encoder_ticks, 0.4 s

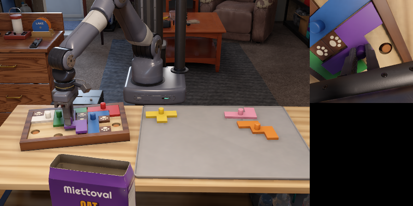R joints 26 49 63 0 68 -111, 558 -246 919, 0 0 -100, 99 -10 0, 19. Torso joints 479. Base. Camera 1693 95 1548, -90 -3 -44, -3 100 -1
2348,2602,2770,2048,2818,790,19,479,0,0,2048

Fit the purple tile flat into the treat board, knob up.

2348,2609,2779,2048,2802,790,0,480,0,0,2048
